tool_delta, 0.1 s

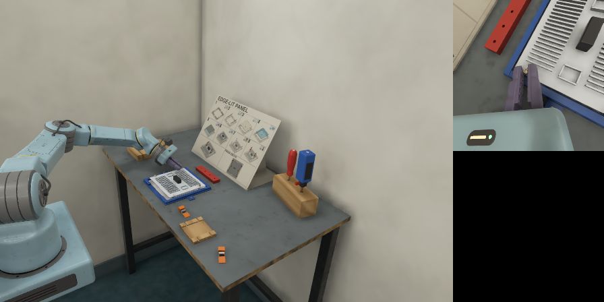R -178 649 1194, 81 51 -28, -33 1 -94, 7. Base. Camera 1481, 2 43 90, 100 -4 0

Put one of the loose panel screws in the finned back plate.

R500500500500500500515 B500500500
